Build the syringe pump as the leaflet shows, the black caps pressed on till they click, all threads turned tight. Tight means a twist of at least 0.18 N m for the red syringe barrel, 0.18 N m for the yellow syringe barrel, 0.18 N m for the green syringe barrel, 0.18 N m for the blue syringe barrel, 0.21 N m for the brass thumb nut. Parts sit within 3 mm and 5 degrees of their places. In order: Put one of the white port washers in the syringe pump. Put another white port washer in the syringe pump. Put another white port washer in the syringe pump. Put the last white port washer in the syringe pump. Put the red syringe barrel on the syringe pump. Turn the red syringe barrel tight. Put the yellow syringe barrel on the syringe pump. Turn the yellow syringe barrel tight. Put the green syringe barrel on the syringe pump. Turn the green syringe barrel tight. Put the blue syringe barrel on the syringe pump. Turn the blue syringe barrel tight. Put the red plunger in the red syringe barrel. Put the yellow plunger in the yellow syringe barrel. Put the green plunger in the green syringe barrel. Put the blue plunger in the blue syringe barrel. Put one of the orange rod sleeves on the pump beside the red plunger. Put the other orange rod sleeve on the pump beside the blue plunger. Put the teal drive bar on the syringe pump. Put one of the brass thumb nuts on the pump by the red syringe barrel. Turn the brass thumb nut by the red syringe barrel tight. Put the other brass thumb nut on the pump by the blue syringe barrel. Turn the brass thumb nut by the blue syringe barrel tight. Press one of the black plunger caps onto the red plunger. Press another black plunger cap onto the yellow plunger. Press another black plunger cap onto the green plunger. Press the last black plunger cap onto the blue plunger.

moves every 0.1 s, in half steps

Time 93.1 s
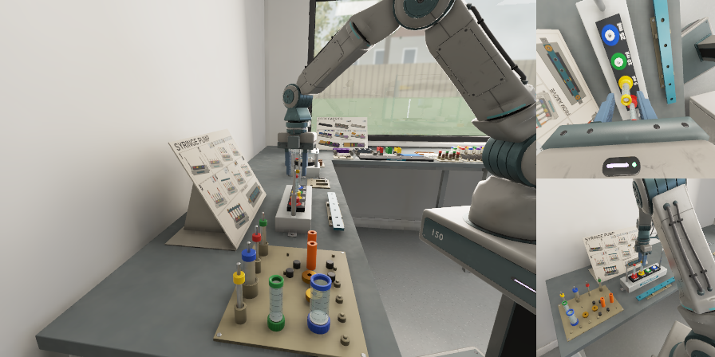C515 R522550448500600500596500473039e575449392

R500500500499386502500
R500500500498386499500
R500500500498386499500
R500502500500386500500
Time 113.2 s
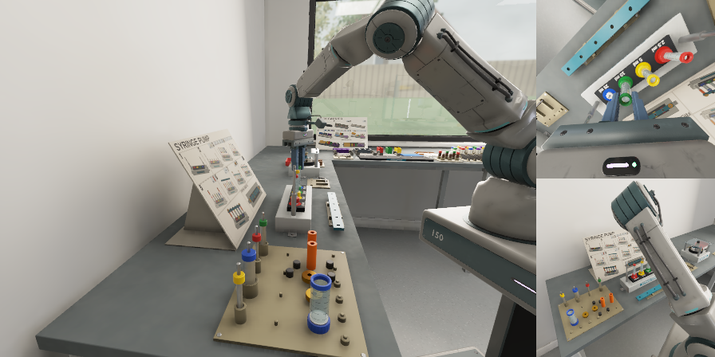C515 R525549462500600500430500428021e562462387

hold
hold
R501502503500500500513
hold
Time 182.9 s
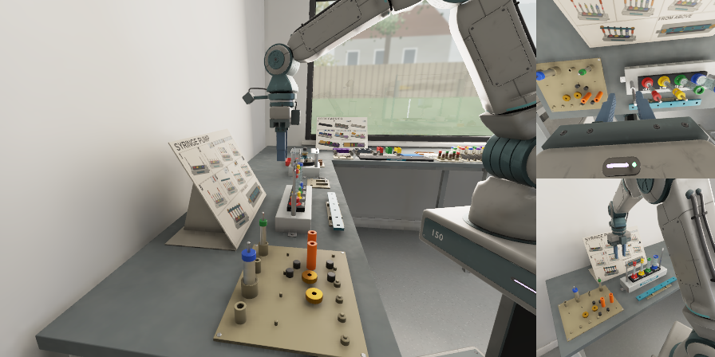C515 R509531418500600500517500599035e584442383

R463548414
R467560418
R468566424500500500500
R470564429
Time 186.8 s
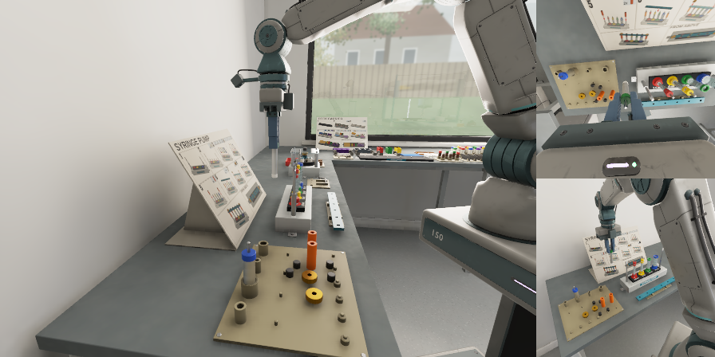C515 R504520409500600500517500599016e586441381

R534444589
R538460598
R540480603
R540492606
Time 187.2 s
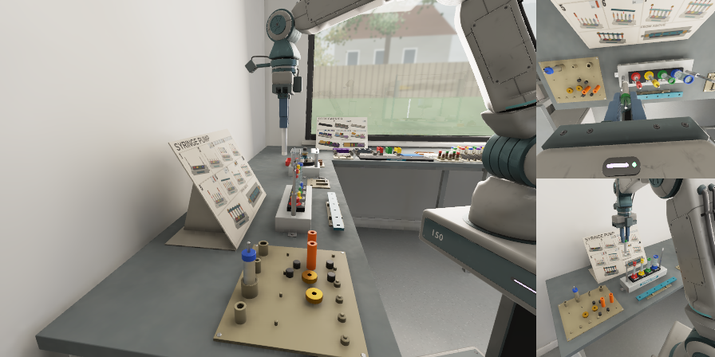C515 R511511428500600500517500599016e589440388

R540500606
R540504606
R540514603
R538528598
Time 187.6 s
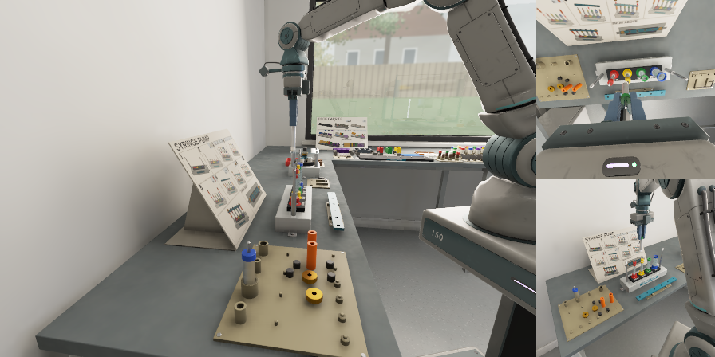C515 R520512450500600500517500599016e588441396

R531548578
R521558554
R511550526500500500500
R504532509
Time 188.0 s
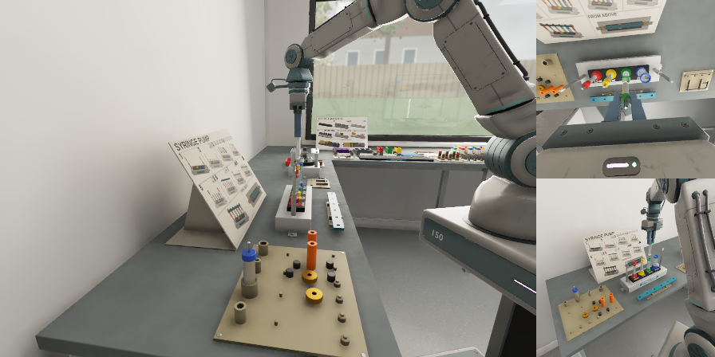C515 R524521462500600500517500599016e586444402

R502514501
hold
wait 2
R500500500
R500502500
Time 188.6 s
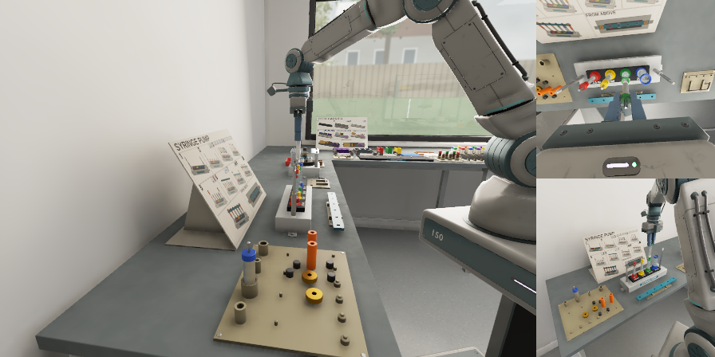C515 R525524462500600500517500599016e585444402

R500510500
R498518499
R498520499
R498518499
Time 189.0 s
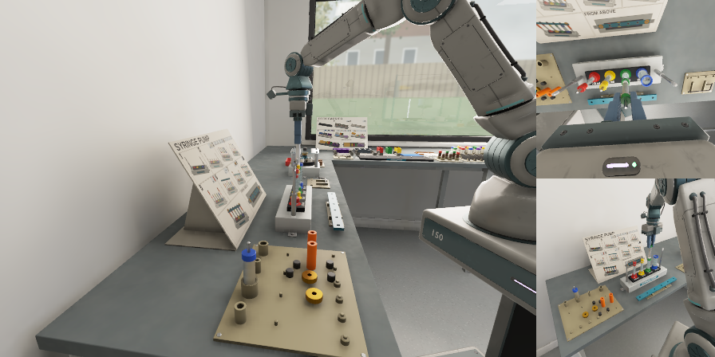C515 R524527462500600500517500599016e584445402

R500518500
R500526500
R500544500
R500558500
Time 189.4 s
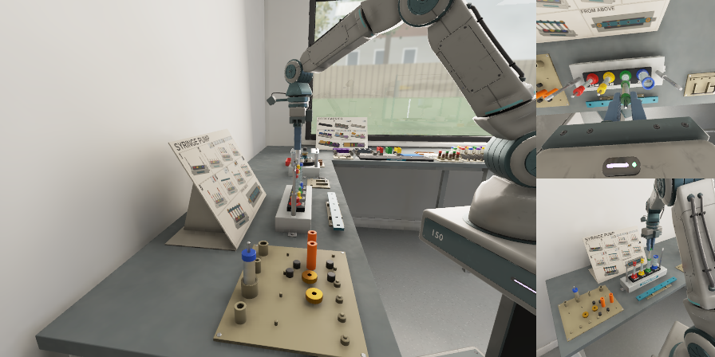C515 R524533462500600500517500599016e583446403

R498560499
R498552499
R500536500
R500522500
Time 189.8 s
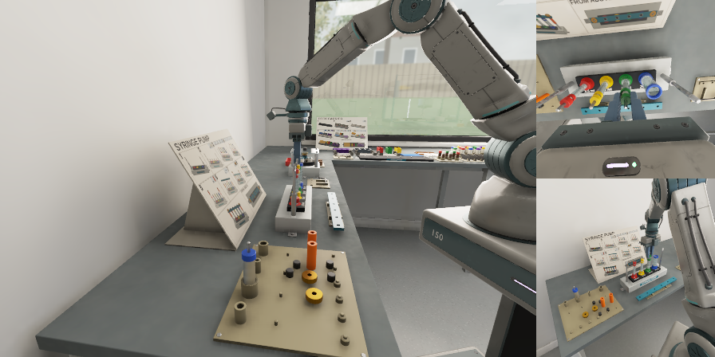C515 R524544462500600500517500599016e580448404

R500510500
hold
hold
R500502500500500500519
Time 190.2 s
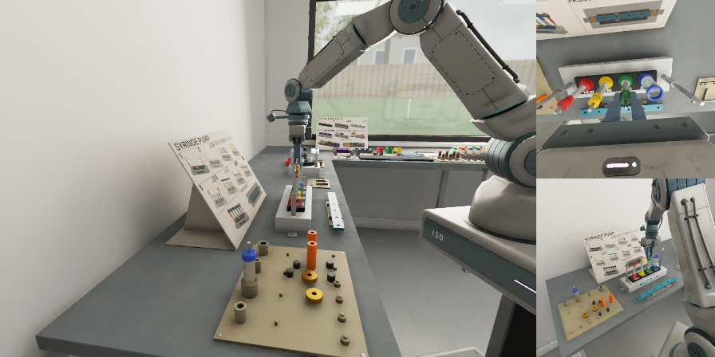C515 R524545462500600500517500599016e579449404

hold
hold
hold
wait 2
R500486500
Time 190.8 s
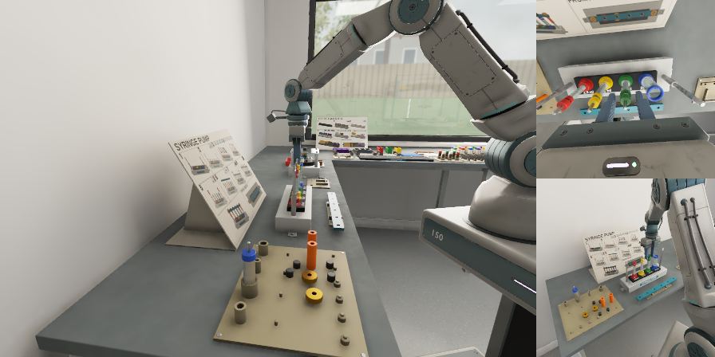C515 R524545462500600500517500599035e579449404

R500468500e506492489
R497444496
R494432485
R490440465
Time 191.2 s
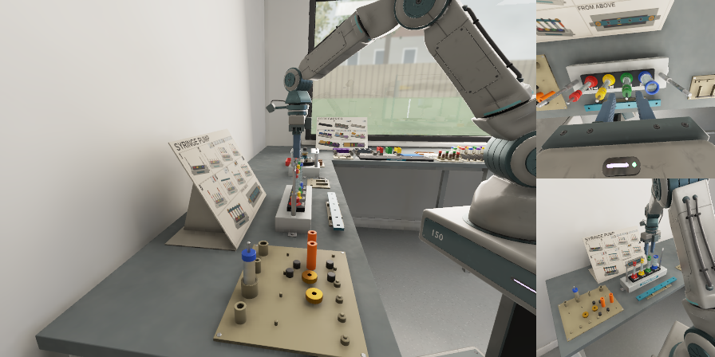C515 R524535461500600500517500599035e582446402

R482462440
R471484414
R467496398500500500508
R466500391
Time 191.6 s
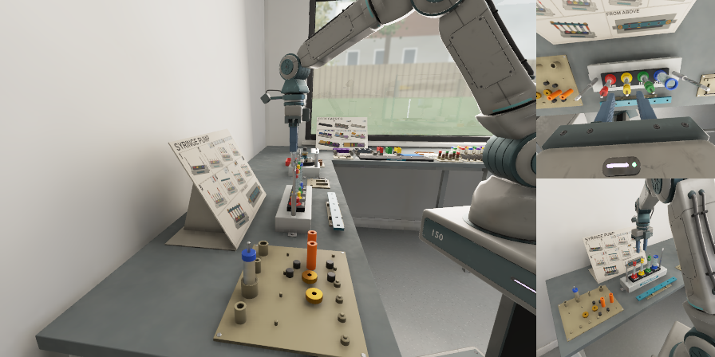C515 R520530448500600500517500599038e585443394

R465500388
R465500388
R464500390
R464500390
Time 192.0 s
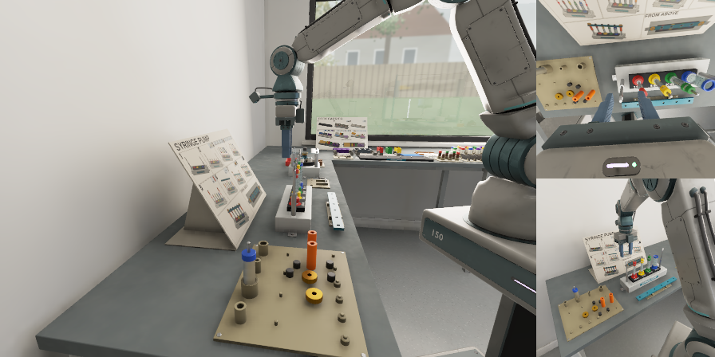C515 R512530425500600500517500599043e586441385

R464500390
R464500390
R464500390500500500500
R464500390
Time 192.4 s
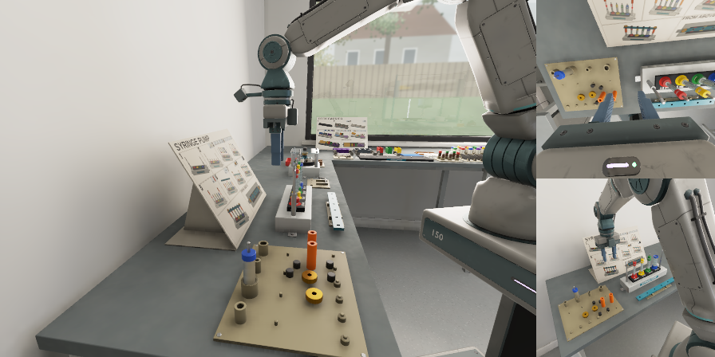C515 R504530400500600500517500599043e585442378

R466506391
R467518393e477520454
R467534398
R468552403
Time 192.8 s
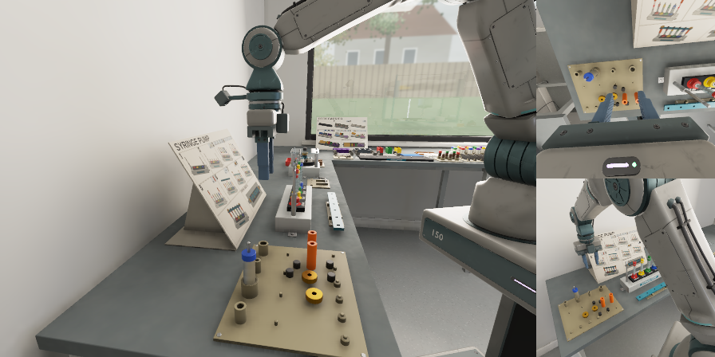C515 R497534377500600500517500599043e580446369

R471566411
R472572417
R473568419
R480554437
